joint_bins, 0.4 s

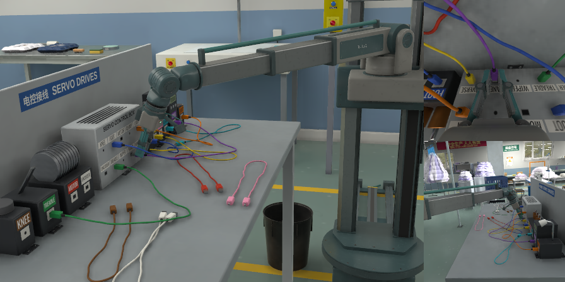R joints 41 88 236 237 -17 -73 52, 751 -700 53, 0 -38 -93, 100 0 0, 14. Torso joints 634. Base. Camera 2114 -59 537, -91 -28 -30, -28 96 -4

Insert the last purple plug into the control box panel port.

130 128 131 131 128 129 126 0 128 128 128 128
